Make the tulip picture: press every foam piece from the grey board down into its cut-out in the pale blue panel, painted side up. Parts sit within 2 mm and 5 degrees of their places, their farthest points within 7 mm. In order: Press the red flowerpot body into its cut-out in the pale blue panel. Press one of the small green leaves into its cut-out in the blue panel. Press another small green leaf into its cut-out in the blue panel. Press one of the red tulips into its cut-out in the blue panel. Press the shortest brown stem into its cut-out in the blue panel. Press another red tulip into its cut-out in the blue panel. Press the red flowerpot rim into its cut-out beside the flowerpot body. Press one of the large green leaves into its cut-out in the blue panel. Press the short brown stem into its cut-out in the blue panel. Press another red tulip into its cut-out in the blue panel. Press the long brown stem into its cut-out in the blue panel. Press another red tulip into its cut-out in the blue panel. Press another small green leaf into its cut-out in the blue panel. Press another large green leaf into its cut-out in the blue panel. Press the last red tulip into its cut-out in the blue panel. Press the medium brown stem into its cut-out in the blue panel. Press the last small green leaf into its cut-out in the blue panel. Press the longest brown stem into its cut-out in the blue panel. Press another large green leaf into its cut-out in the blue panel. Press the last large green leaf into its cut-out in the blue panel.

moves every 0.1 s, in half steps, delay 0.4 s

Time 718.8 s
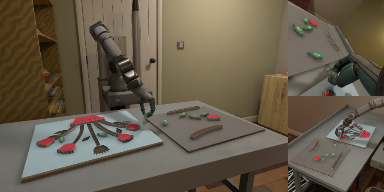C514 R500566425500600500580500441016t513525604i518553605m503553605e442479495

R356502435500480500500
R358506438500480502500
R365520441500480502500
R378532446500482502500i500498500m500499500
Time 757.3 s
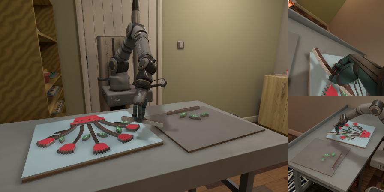C514 R495565413500600500455500411010t513528604i518551605m504551605e492476502

R381500502500552500500
R382500500500552500500
R382500500500552500500
R382502500500552500500
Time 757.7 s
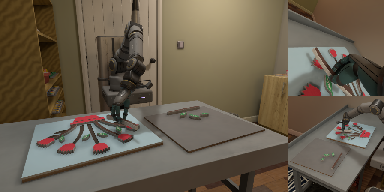C514 R477565413500600499432500427010t513528604i518551605m504551605e490477500

R384508500500552500500
R389520502500550502500
R402532500502546502500
R426538501500534502500
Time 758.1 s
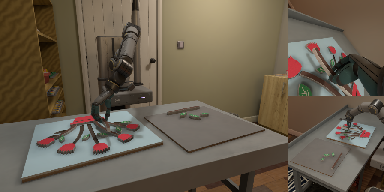C514 R458566413500600499414500449010t513528604i518551605m504551605e487479496

R451538500500522500500
R473528501
hold
R496506499500502500500
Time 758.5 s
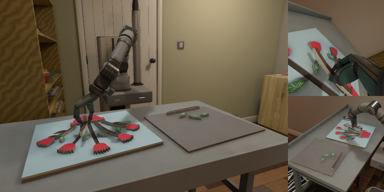C514 R442569413499600500404499472010t513528604i518551605m504551605e484485489

hold
hold
hold
hold
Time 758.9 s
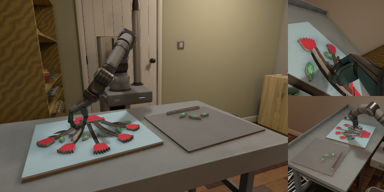C514 R439573413500600500403500477010t513528604i518551605m504551605e483487487

hold
hold
R500500500
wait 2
R500504502502502500500
R500510502504502501500
R500514502
R500516502502502500500
R500514502
R500514500
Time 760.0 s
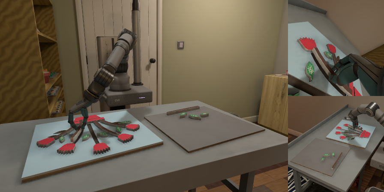C514 R439573413499600500403499478010t513528604i518551605m504551605e483488487

hold
hold
hold
hold
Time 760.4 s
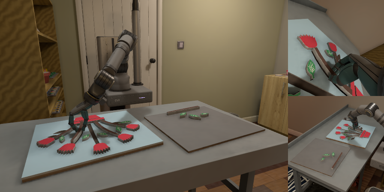C514 R439576413499600501402499479010t513528604i518551605m504551605e483489486

hold
Rt500501500i500499500
Rt501500500i500499500m500499500
Rt500499500i500501500m500501500
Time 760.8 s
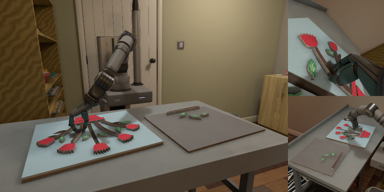C514 R439577413499600501402499479010t513528605i518551605m504551605e483490486

Rt500498500i500502500m500502500
Rt500497500i500503500m500503500
Rt500498500
Rt500498500i500501500
Rm500501500
hold
R500498500
R500494500i500501500
R500488500
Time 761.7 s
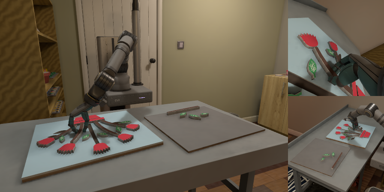C514 R439577413499600501402499479017t513525605i518554605m504554605e483490486

R500482500
R500478500
R504478501
R510482502498500498500
R514490503
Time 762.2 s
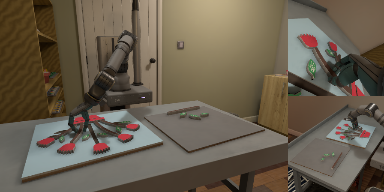C514 R439575413499600501402499479017t513524605i518555605m504554605e483489486

R514498503
R512506500498500500500
R508512500
R504516501
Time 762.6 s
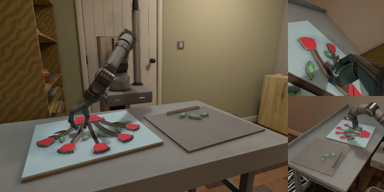C514 R440573414500600501402500479017t513524605i518555605m504554605e483487487

R502518500
R500520500
R500524500
R502522500
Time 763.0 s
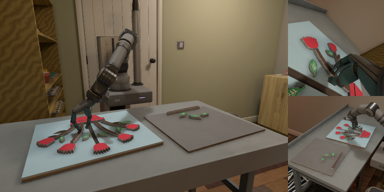C514 R442574414500600500402500479017t513524605i518555605m504554605e484488488

R502522500m500501501
R502514500i499501501
R500502500m500502501
R500488500
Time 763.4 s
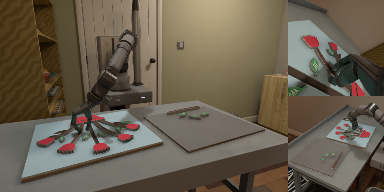C514 R442576414499600499402499479017t513524605i518554605m504553605e485489487

R498476500i500501501
R498464500
R498460500
R500468500m500499500
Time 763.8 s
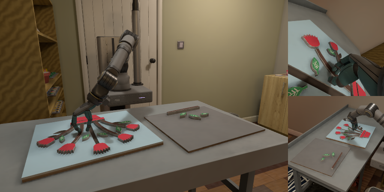C514 R442576414499600500402499479017t513524605i517554605m504554605e485489487

hold
hold
hold
hold
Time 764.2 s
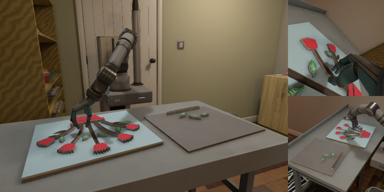C514 R442571414500600500402500479018t513524605i517555606m504555605e484486489

R513498505500496500500t500498500i500501500m500502500
R531498510500490500500t500492500i500507500m500508500
R561498519500478500500t500492500m500508500
R588498529500470500500
R613498538500460498500
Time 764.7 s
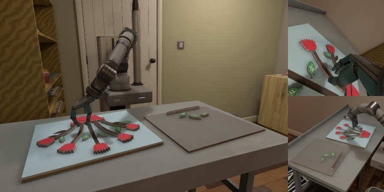C514 R442570414500600500402500479018t513524605i517555606m504554605e484485489

R628496543500456498500
R636496545500454500500
R640496545500452500500e528466563
R640496545502452500500
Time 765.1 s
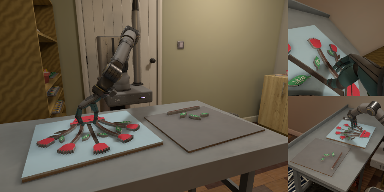C514 R452569417500600500405500468033t512517605i518562606m504562605e489481495

R642496546502452498500
R642496546502452498500
R641496548500452500500
R639496547500452500500
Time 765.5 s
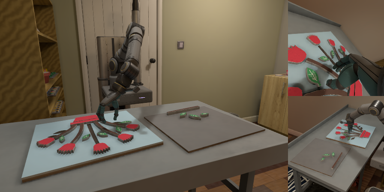C514 R473569423500600500416500445033t512516605i518562606m504563605e494475505

R640496545500452500500
R640496545500452500500
R640496545500452498500
R640496545500450498500
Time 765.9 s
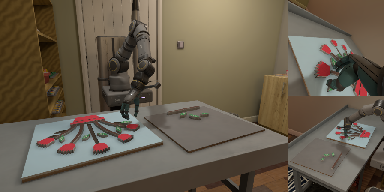C514 R495568431500600500433500425033t512516605i518562606m504563605e497473513

R640496545502450498500
R640496545500450500500
R640496545500452500500
R640498545500452500500
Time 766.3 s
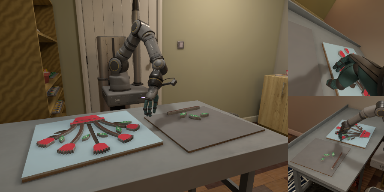C514 R517568438500600500455500411033t512516605i518562606m504563605e500472519

R640498545500452498500
R640504545500452498500
R638508545500452498500
R630520543500454500500
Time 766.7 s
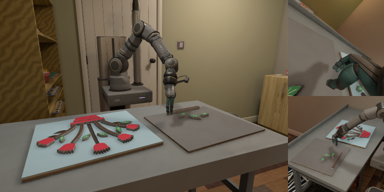C514 R539567445499600500480500402033t512516605i518562606m504563605e504474522

R619526539500458500500
R594530530500466498500
R567526522500474498500
R538518512500484498500
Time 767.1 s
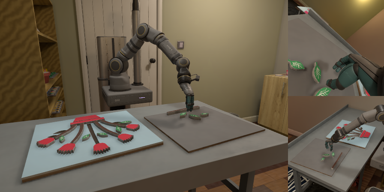C514 R561568452499600500506500400033t512516605i518562606m504563605e509478522

hold
hold
hold
hold
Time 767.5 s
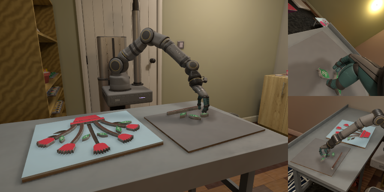C514 R576572457499600500524500403033t512516605i518562606m504563605e513484521

hold
hold
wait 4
Rt500503500i500497500m500499500
R498500498t500504499i500496499
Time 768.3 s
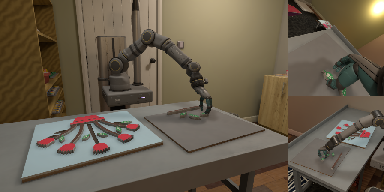C514 R577573458500600500526500403033t512516605i518562606m504563605e513484520

R498504498t500503500i500497500m500497500
R498510498t500503499i500497499m500499499
R498516500t500502500
R498520500t500500501i500501500m500498500
R498520500t500499500
R496516499
R498510500
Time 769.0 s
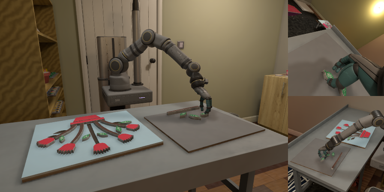C514 R577574457500600500526500403026t513520604i517557605m504560605e514485520

hold
hold
hold
R498502500t500502501i500497500m500497500
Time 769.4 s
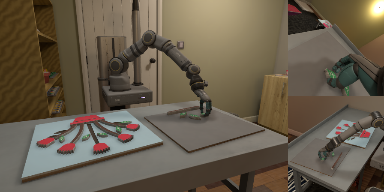C514 R577577457500600500526500403026t513520604i517559605m504559605e515486520

Rt500504501i500495500m500495500
Rt500504500i500494500m500495500
R498502498t500506500i500495500m500495500
Rt500503499i500498499m500499499
hold
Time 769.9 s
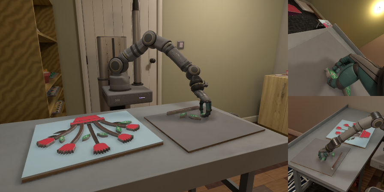C514 R577578457500600500526500403024t513520604i517557606m504557605e515486520

Rt500503499i500498499m500499500
Ri500498500
R498498500t500502500m500499500
hold
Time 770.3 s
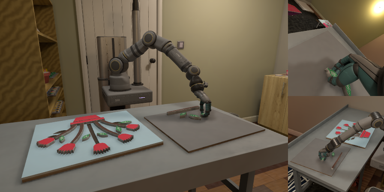C514 R577578457500600500526500403016t513524605i518553605m504553605e515487520

R498496500
R498484500
R496466499
R477444493
R452428484
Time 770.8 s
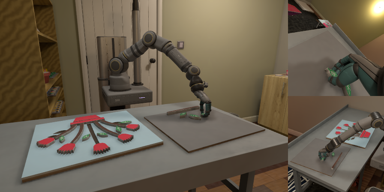C514 R577578457500600500526500403015t512525604i518553605m504552605e515487520

R415436474
R387452464
R367474460500498500500
R358488456
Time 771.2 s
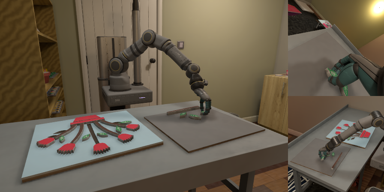C514 R576573457500600500526500404015t513525604i518552605m504552605e511482521

R356496456
R354500455
R354500455
R356500458502500500500
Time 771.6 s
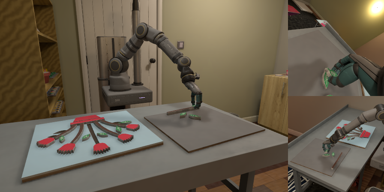C514 R559566452500600500527500404015t513525604i518552605m504552605e501472520

R356498456
R356500456502498500500
R356500456
R354500455
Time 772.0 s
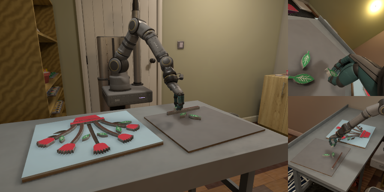C514 R536565445500600500527500404015t513525604i518552605m504552605e492467518

R354498455
R354498455
R354498455500500500500
R352498455
